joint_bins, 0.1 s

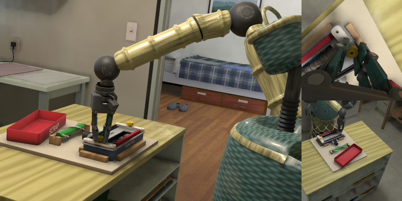R joints 144 3 46 99 -31 -60 82, 659 120 96, 1 0 -100, 46 89 0, 22. Torso joints 440. Camera -546 1063 575, 70 -68 -22, -67 -73 11

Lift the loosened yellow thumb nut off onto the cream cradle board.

122 134 137 128 117 122 94 1 127
